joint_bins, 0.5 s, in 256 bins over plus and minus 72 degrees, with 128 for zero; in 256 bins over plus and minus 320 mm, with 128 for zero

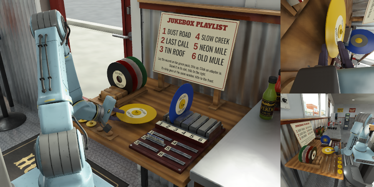R joints -56 46 -11 134 -128 62 75, 458 197 32, 81 -33 -49, 46 -18 87, 24. Torso joints 498. Base. Camera -249 -561 647, 67 60 -44, 65 -76 -3

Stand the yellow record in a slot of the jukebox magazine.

115 138 118 127 125 154 128 86 128 128 128 128
